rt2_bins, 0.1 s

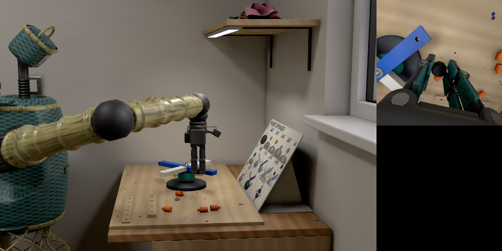R 714 -99 118, 1 0 -100, -4 -100 0, 29. Camera 696 -1839 519, -1 99 -14, 100 1 -1

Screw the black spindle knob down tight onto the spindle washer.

0 123 142 131 128 128 149 212
